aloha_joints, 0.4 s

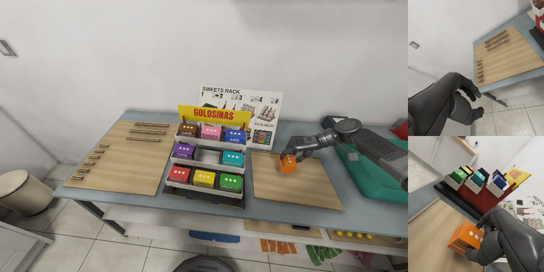R joints 70 52 -76 59 130 -76 -91, 515 -317 99, 2 20 -98, 7 98 21, 28, tips 15 17 124, 15 75 125, 6 44 64, -10 41 57, -21 41 52. L joints 108 136 -71 139 93 -84 18, 167 479 292, 0 0 -100, -96 -29 0, 18, tips 13 -29 124, 21 -62 125, 4 -62 125, -10 -40 66, -22 -39 60. Torso joints 314. Base. Camera 86 8 611, 73 7 -68, 9 -100 0
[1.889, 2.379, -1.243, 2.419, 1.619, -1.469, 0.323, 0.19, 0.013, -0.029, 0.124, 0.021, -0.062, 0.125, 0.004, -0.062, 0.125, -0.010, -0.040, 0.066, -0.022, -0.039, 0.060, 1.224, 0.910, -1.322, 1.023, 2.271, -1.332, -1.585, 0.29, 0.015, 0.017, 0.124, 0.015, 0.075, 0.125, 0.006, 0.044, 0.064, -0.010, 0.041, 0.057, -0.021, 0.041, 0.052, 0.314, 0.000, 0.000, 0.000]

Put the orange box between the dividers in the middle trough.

[1.889, 2.379, -1.240, 2.418, 1.621, -1.471, 0.322, 0.19, 0.014, -0.029, 0.125, 0.021, -0.062, 0.125, 0.005, -0.062, 0.125, -0.010, -0.040, 0.067, -0.021, -0.039, 0.060, 1.284, 0.997, -1.355, 1.175, 2.291, -1.313, -1.500, 0.13, 0.017, 0.041, 0.119, 0.018, 0.052, 0.119, 0.006, 0.045, 0.063, -0.010, 0.043, 0.056, -0.022, 0.042, 0.050, 0.313, 0.000, 0.000, 0.000]
